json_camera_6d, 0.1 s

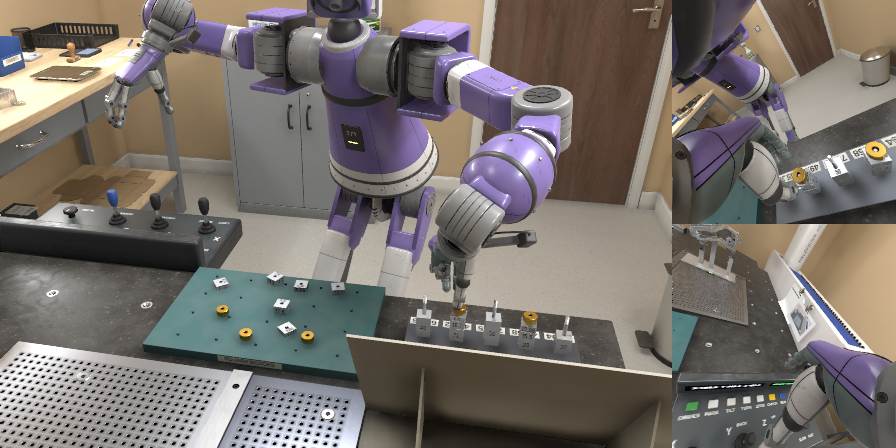R -403 -228 1294, 1 88 48, -73 34 -59, 96, tips 15 -12 123, 21 106 124, 4 106 125, -13 107 122. L 192 111 994, 2 87 49, 2 49 -87, 32, tips 15 -24 124, 24 -70 125, 6 -70 125, -10 -40 66. Camera 695, -1 -87 -48
{"right": {"position": [-0.403, -0.228, 1.294], "rotation": [0.680, 0.346, -0.646, -0.733, 0.336, -0.592], "gripper": 0.096, "thumb": [0.015, -0.012, 0.123], "index": [0.021, 0.106, 0.124], "middle": [0.004, 0.106, 0.125], "ring": [-0.013, 0.107, 0.122]}, "left": {"position": [0.192, 0.111, 0.994], "rotation": [1.000, -0.024, 0.008, 0.019, 0.485, -0.874], "gripper": 0.032, "thumb": [0.015, -0.024, 0.124], "index": [0.024, -0.070, 0.125], "middle": [0.006, -0.070, 0.125], "ring": [-0.010, -0.040, 0.066]}}

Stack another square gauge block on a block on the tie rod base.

{"right": {"position": [-0.403, -0.228, 1.294], "rotation": [0.680, 0.346, -0.646, -0.733, 0.335, -0.592], "gripper": 0.096, "thumb": [0.015, -0.012, 0.123], "index": [0.021, 0.106, 0.124], "middle": [0.004, 0.106, 0.125], "ring": [-0.013, 0.107, 0.122]}, "left": {"position": [0.169, 0.098, 0.994], "rotation": [0.970, -0.133, 0.204, 0.243, 0.469, -0.849], "gripper": 0.032, "thumb": [0.015, -0.024, 0.124], "index": [0.024, -0.070, 0.125], "middle": [0.006, -0.070, 0.125], "ring": [-0.010, -0.040, 0.065]}}
